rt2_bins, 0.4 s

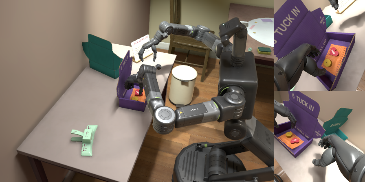R 542 -204 956, -7 29 -95, 95 30 2, 58, tips 15 10 125, 21 83 125, 4 84 125, -12 84 122, -28 86 109. L 555 45 901, -1 -2 -100, -83 56 0, 58, tips 15 -10 124, 21 -83 125, 4 -83 125, -12 -83 121, -28 -86 110. Base. Camera 269 1179 1861, 18 -75 -64, -97 -25 2

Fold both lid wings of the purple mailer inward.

0 147 130 138 158 135 113 100 128 128 128 128 128 128 128 128 128 128 128 128 128 128 128 121 167 151 92 147 159 100 128 128 128 128 128 128 128 128 128 128 128 128 128 128 128 128 128 128
